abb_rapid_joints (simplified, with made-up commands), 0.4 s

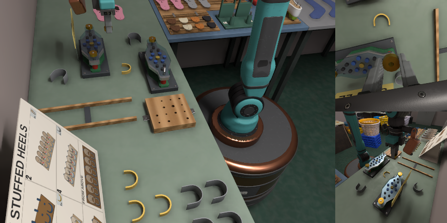R joints 44 0 98 0 82 -12, 490 -414 979, 0 0 -100, 52 85 0, 27. Camera 1024 349 1512, -53 -44 -72, -70 72 7
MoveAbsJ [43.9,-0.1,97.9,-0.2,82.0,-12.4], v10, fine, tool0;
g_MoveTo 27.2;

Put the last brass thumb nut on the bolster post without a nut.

MoveAbsJ [39.8,-9.9,107.6,0.0,82.5,-42.3], v300, fine, tool0;
g_MoveTo 13.5;
